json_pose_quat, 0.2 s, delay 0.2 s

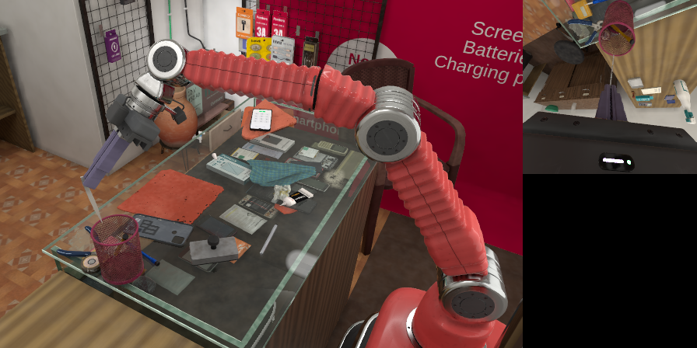R 725 304 259, 34 58 -74, -87 50 0, 2. Camera 124 761 772, 37 -73 -58, -88 -48 4
{"arm": {"position": [0.725, 0.304, 0.259], "rotation": [0.313, -0.466, 0.808, 0.182], "gripper": 0.002}}

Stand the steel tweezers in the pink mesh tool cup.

{"arm": {"position": [0.725, 0.302, 0.246], "rotation": [0.313, -0.466, 0.808, 0.181], "gripper": 0.000}}
